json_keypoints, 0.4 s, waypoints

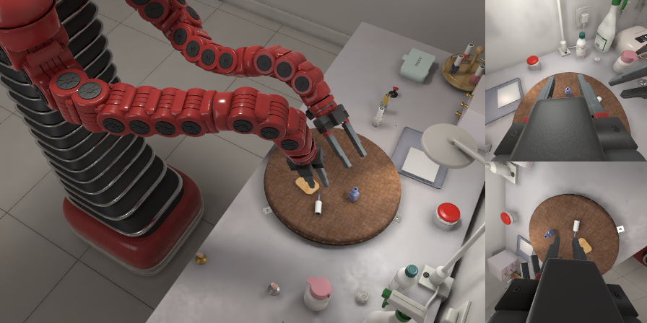R 780 20 143, 32 21 -92, -86 -35 -38, 25. L 828 123 167, 79 -28 -54, -34 -94 0, 46. Camera 941 -618 1129, -30 49 -82, 85 52 0
{"right": {"points": [741.1, -4.6, 254.4, 798.9, 27.9, 151.9, 760.5, 12.2, 135.1]}, "left": {"points": [733.3, 157.1, 232.0, 817.2, 92.3, 166.9, 839.3, 154.2, 166.8]}}

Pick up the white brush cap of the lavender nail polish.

{"right": {"points": [741.1, -4.0, 164.9, 799.0, 28.4, 62.5, 760.5, 12.8, 45.6]}, "left": {"points": [733.2, 157.2, 142.6, 817.0, 92.4, 77.4, 839.1, 154.3, 77.3]}}
